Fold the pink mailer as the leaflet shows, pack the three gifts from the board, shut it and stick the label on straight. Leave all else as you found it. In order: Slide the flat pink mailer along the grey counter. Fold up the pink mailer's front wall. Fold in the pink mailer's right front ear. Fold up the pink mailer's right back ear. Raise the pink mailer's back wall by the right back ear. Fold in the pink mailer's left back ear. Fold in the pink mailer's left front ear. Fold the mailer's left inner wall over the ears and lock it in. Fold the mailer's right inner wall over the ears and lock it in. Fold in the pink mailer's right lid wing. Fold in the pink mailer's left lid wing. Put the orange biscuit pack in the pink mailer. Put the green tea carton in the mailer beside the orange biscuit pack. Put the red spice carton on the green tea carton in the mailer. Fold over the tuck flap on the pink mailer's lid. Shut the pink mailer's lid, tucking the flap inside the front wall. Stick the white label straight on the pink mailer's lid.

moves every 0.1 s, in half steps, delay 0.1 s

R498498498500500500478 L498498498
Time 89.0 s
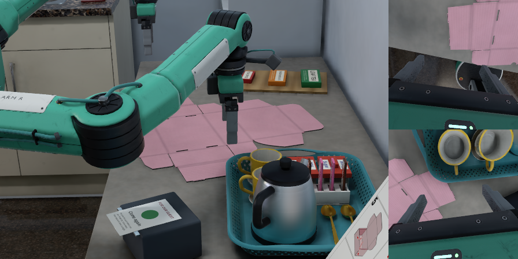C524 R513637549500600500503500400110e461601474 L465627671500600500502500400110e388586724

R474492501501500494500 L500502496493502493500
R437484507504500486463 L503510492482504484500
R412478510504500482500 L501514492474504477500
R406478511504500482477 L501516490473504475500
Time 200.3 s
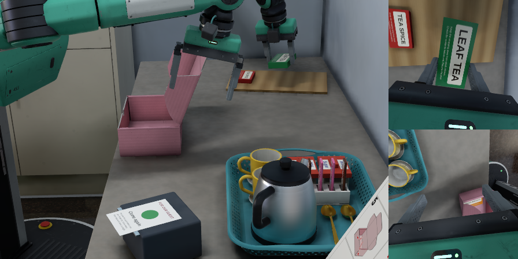C524 R499617555476597500403476501110e420571538 L557647687519597513591487462057e488577753

L401488470493526495500e478492538
L401488468494526495500e480496532
L401490468496526498500e485498522
L401490468500526498500
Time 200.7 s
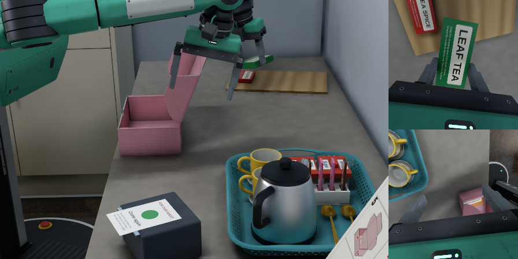C524 R499617555476597500403476501110e420571538 L536645681525597503581481445057e482576763

L399492468502524498500
L397492468504524500500
L397494468506524501500e506484485
L395494468506522501500e509478475
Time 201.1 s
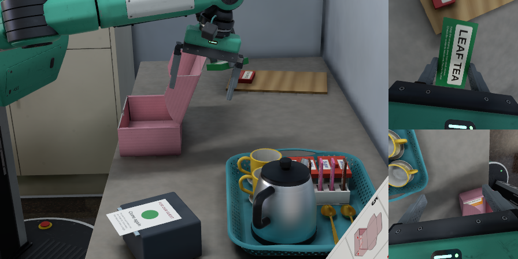C524 R499617555476597500403476501110e420571538 L514644675526597500569481431057e481575766

L393494468506522501500e512478469
L395494468506522501500e515478459
L395496466506520501500e518474448
L396496462506520501500e521470436
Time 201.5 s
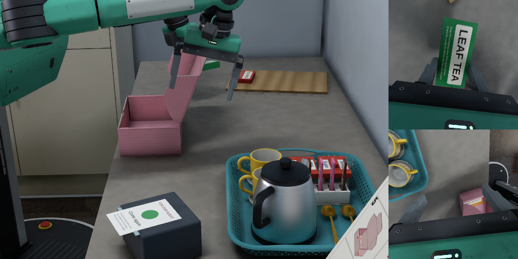C524 R499617555476597500403476501110e420571538 L492643668526596500556484419057e483570759

L398496458506522501500e523468422
L403496455506524501500e522468410
L413496452508526501500e519470402
L430496448508526501500e515474401
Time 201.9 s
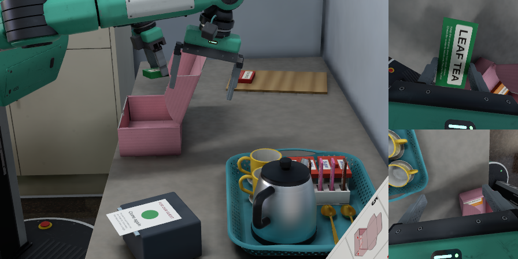C524 R499617555476597500403476501110e420571538 L470642659526596500542488410057e487562743

L448498444506526501500e511482407
L473498437506528501500e508490416
L490498426508530501500
L500500411508532501500
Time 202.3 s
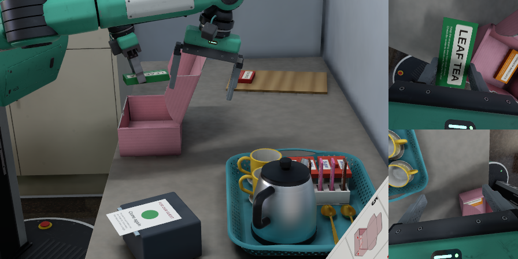C524 R499617555476597500403476501110e420571538 L458642647526597500523494403057e490557722

L505502406508530499500
L512504411506522499500
L518512428502514500500
L530526453e506522468
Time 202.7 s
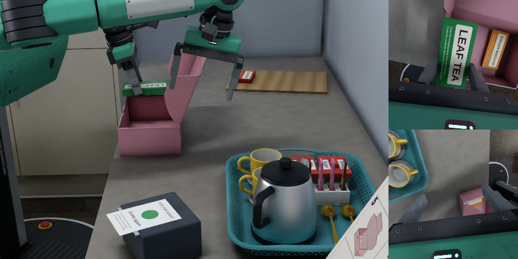C524 R499617555476597500403476501110e420571538 L460643627526597501502500400057e490559703

L533544478e508528481
L521564492e512538483
L508572499
L502564502
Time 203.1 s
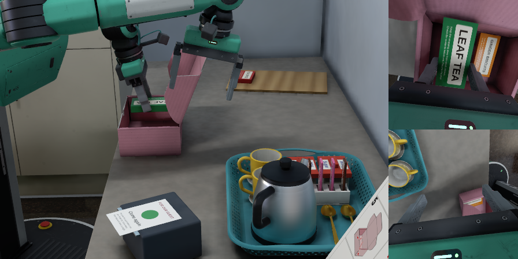C524 R499617555476597500403476501110e420571538 L465653620525597500499500400057e492565697

L498550502
L498536502
L498524502500500498514
L498510502
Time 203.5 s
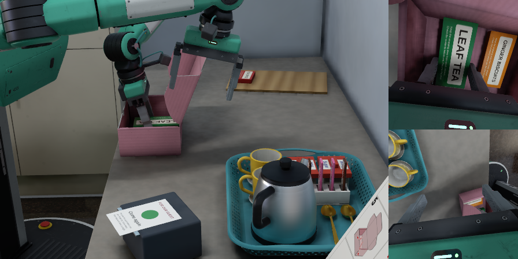C524 R499617555476597500403476501110e420571538 L466665620525597500499500400057e494572694

hold
L500498502
L496482502
L490442501e493466511
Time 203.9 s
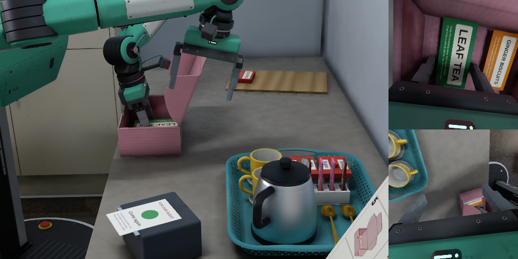C524 R499617555476597500403476501110e420571538 L465666620526597500499500400071e494573693

L483408506e485444522
L482398518e486442537
L484412536500498502500e490454551
L491444559498492502500e496470568
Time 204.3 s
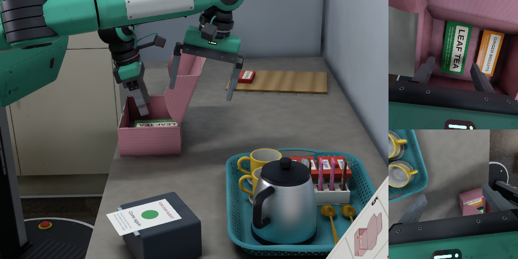C524 R499617555476597500403476501110e420571538 L463650621526596500499500400071e491563698

L497474580496484500500
L501490595492472499500
L505494599490466501500
L509496596492464501500
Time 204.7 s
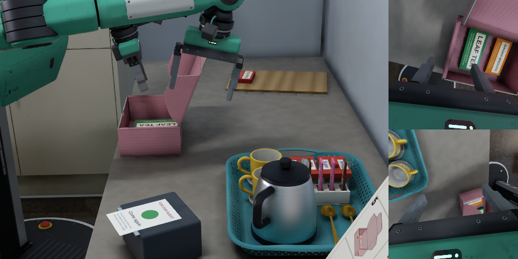C524 R499617555476597500403476501110e420571538 L462642638526597499512496401071e490558716

L518498591492464501500e488512607
L535502585492466501500e481520615
L553502581492466499500e476534620
L567504578492468499500e470544617
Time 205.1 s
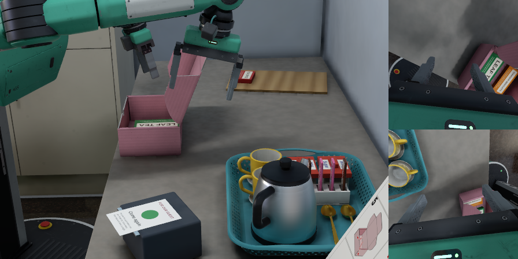C524 R499617555476597500403476501110e420571538 L467642658526597499537489408071e488561741

L576504573492468501500e463542611
L583504568492468499500
L583504562494468499500
L582504558494468499500
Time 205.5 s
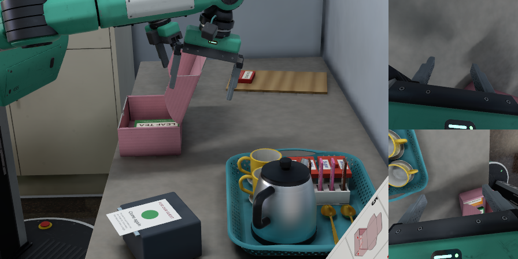C524 R499617555476597500403476501110e420571538 L484643674526597499559484421071e479571766

L580506554496468500500
L579506551498468500500
L577506549502468502500e493510511
L577508549507468507500e502498496
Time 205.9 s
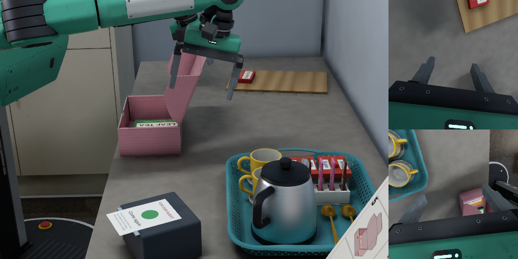C524 R499617555476597500403476501110e420571538 L503645686525597502576482438071e473579777

L577508547511466507503e514494482
L576508543513466508500e521494472
L576508539515468510504e529490461
L576508535517468512500
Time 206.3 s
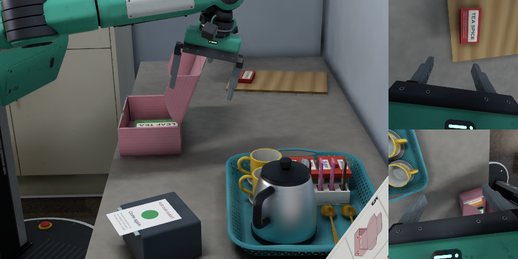C524 R499617555476597500403476501110e420571538 L520647697517598514591490459074e475578775

L564506525513472510500
L531502512507486505500
hold
hold
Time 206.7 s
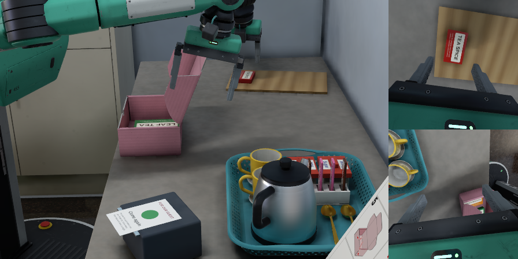C524 R499617555476597500403476501110e420571538 L534649703505597525597501476076e480577767

L496496500500500498500
L500510502
L503538506
L505556511500502500500e508532499
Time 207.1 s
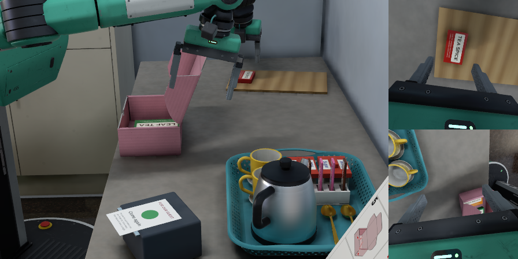C524 R499617555476597500403476501110e420571538 L533650703506597525597500476076e481578767

L505554511e508536501
L501544506
L498534504
L498524502
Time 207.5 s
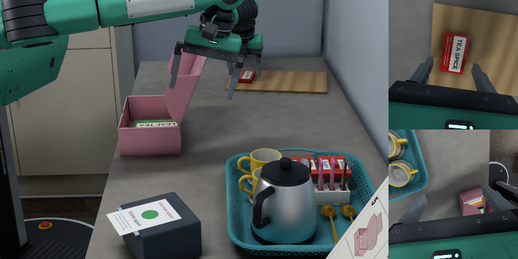C524 R499617555476597500403476501110e420571538 L535662705506597525597501475076e482584768

hold
L498500500
L498496500500500498496
hold
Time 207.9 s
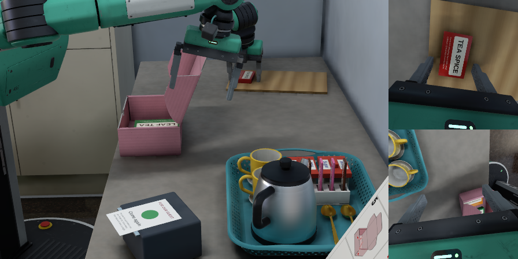C524 R499617555476597500403476501110e420571538 L535665705506597525597500475076e482585768

L496498500500500500500
L496498500500500500496
hold
L498496500500500500496
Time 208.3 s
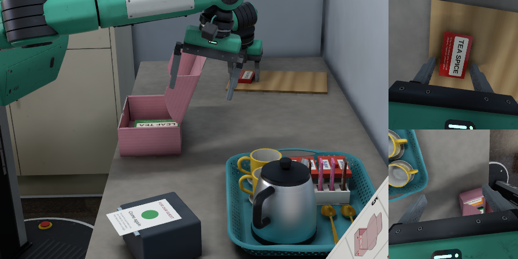C524 R499617555476597500403476501110e420571538 L535665705507597525597500475068e482585768

hold
L498498500500500500496
hold
L498498498500500500496
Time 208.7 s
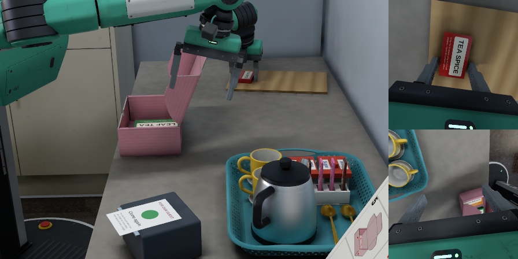C524 R499617555476597500403476501110e420571538 L535665705506597525597500475060e482585768

hold
L498496500500500500496
hold
L496498500500500500496
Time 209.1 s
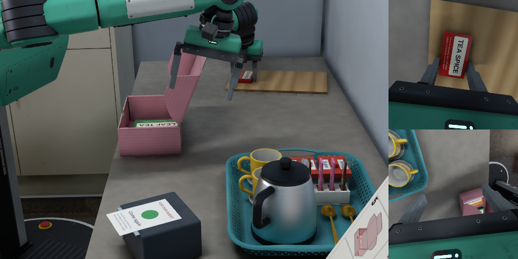C524 R499617555476597500403476501110e420571538 L535665705506597525597500475052e482585768

hold
L498498500500500500496
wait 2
L498496498
L496480496
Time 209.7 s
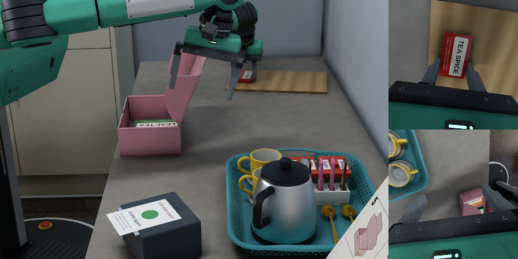C524 R499617555476597500403476501110e420571538 L535665705506597525597500475049e482585768

L495458493
L495434491
L495418489
L495440491e499476494
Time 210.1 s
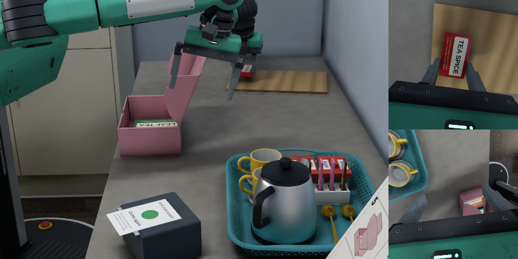C524 R499617555476597500403476501110e420571538 L534657704506597525597500475049e481583768

L496476496
hold
hold
hold
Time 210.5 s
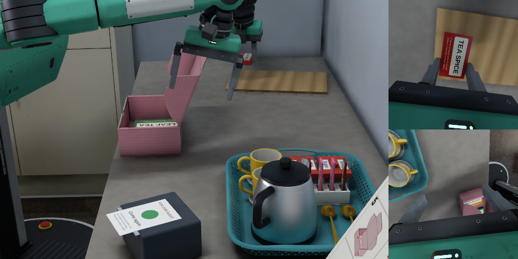C524 R499617555476597500403476501110e420571538 L534650703506597525597500475049e481580768

L496496498
hold
L498496496
hold
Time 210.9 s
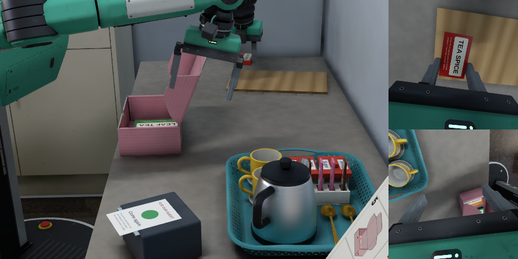C524 R499617555476597500403476501110e420571538 L534649703506597525597500475049e481580768

hold
hold
L461492485495514493500
L427486469487528488500
L414482462485532488500
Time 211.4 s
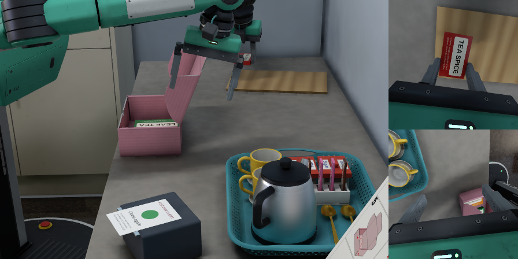C524 R499617555476597500403476501110e420571538 L531649701509597523596498471049e480580770

L414484458485532490500
L415486454487534490500e484500518
L415486452491534493500e491494511
L415486448493532495500e503494494
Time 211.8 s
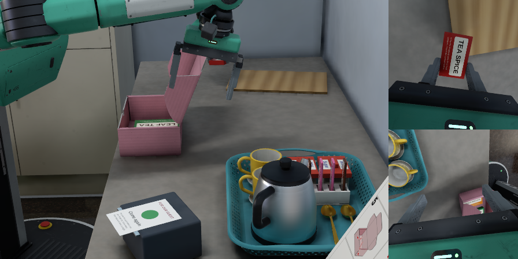C524 R499617555476597500403476501110e420571538 L513646693522597509585486449049e474582777

L416488446496532496500e512488483
L416490446500532498500e522480466
L416492446504530500500e530472451
L412492444506530501500e536466434
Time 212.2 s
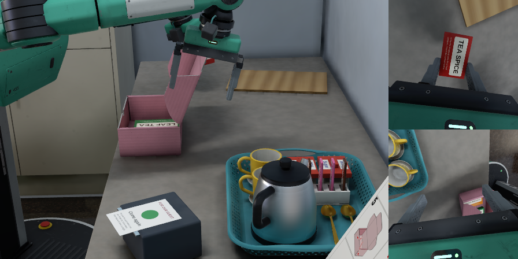C524 R499617555476597500403476501110e420571538 L495644681526597500569481430049e476579774

L410492439508530501500e541462420
L411494437508530501500e541458404
L413496436508530501500
L419494430508530499500
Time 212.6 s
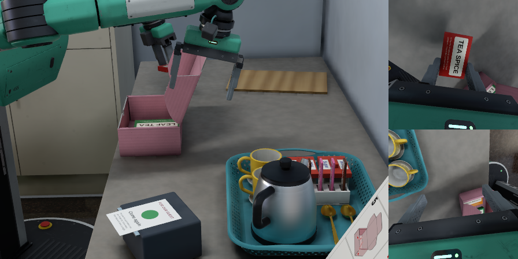C524 R499617555476597500403476501110e420571538 L476643669526597500551486415049e484570757

L428496425508530499500
L447496421508532501500
L465496419508532501500e513480391
L486498414508532501500e506488398
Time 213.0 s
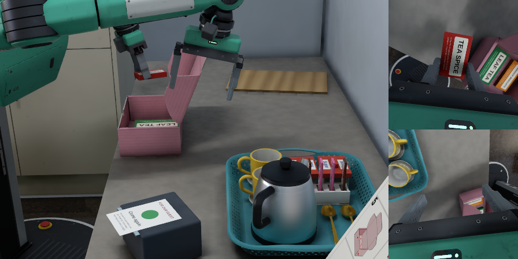C524 R499617555476597500403476501110e420571538 L460642653526597500530492405049e491563730

L499500407508532499500e505498404
L505502406508530499500e502506410
L508504410506526501500e499510419
L523510424502516500500
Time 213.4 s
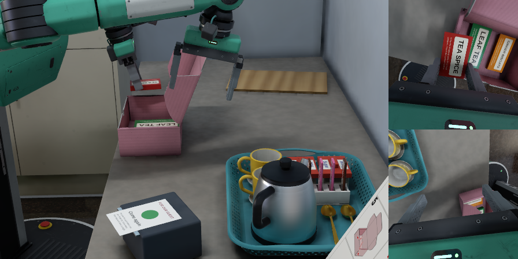C524 R499617555476597500403476501110e420571538 L459643633526597501507499400049e492561708

L537520444
L531542471
L517560492
L506562501
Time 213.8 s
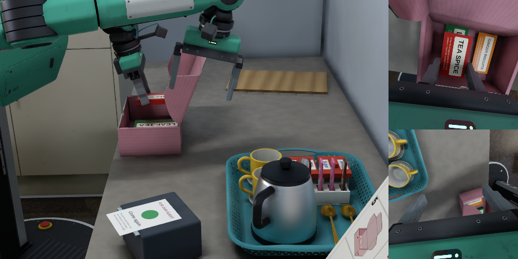C524 R499617555476597500403476501110e420571538 L465648620525597500499500400049e493566699

L502552502e507530489
L500540502e503520488
L498528502500500500513
L498514502
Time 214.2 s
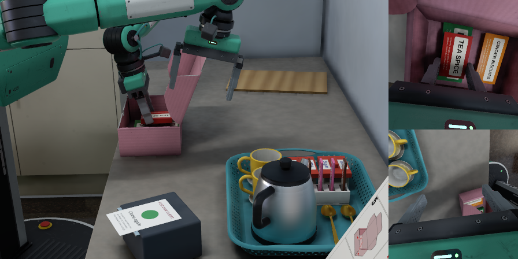C524 R499617555476597500403476501110e420571538 L466660619526597500500500400049e494572696

hold
hold
L496492502
L488456503
